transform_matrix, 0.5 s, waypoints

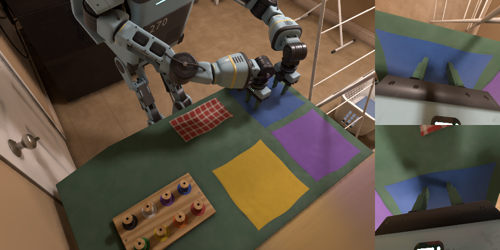R 518 101 813, 0 1 -100, -98 21 0, 44. L 556 266 813, 1 0 -100, 97 -23 1, 45. Base. Camera 807 -610 1645, -40 42 -81, 72 70 0
right matrix: -0.211 -0.978 0.004 0.518 -0.977 0.211 0.009 0.101 -0.009 -0.002 -1.000 0.813; gripper: 0.044
left matrix: 0.232 0.973 0.006 0.556 0.973 -0.232 -0.001 0.266 0.001 0.006 -1.000 0.813; gripper: 0.045
base: 0.000 0.000 0.000

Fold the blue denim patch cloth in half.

right matrix: -0.208 -0.978 0.013 0.519 -0.978 0.208 0.003 0.100 -0.006 -0.012 -1.000 0.809; gripper: 0.031
left matrix: 0.233 0.973 0.004 0.557 0.973 -0.233 -0.008 0.265 -0.007 0.006 -1.000 0.809; gripper: 0.030
